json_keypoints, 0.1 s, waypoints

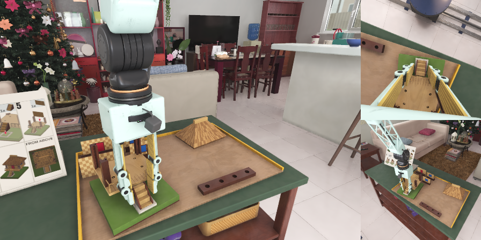R 406 -572 74, 0 0 -100, 81 59 0, 52. Base. Camera 302 -157 435, 0 -92 -39, -100 0 -1
{"arm": {"points": [406.1, -571.1, 194.5, 377.2, -592.8, 74.6, 435.0, -550.5, 74.4]}, "base": [0.0, 0.0, 0.000]}

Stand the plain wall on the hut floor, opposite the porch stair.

{"arm": {"points": [405.8, -572.0, 211.0, 377.2, -592.7, 90.9, 435.0, -550.5, 91.1]}, "base": [-0.1, -0.1, 0.000]}
